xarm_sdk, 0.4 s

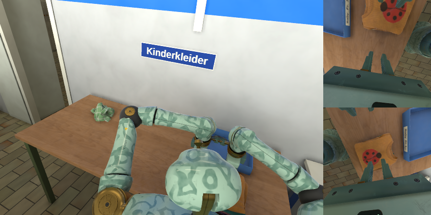R 494 -66 1045, 22 4 -97, 97 -1 22, 24. L 493 57 1044, 21 -4 -98, -98 1 -21, 24. Base. Camera -158 7 1665, 80 32 -51, 41 -91 6
right.set_servo_cartesian([494.0, -66.3, 1044.9, 167.1, -2.1, 90.2])
right.set_gripper_position(188)
left.set_servo_cartesian([493.1, 57.5, 1043.6, -167.7, -2.0, -91.1])
left.set_gripper_position(184)
base.move(0.0, 0.0, 0.0)

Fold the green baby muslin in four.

right.set_servo_cartesian([494.6, -66.4, 1044.7, 167.2, -2.0, 90.1])
left.set_servo_cartesian([493.6, 57.6, 1043.3, -167.7, -2.1, -91.1])
base.move(11.2, 88.5, 0.1)
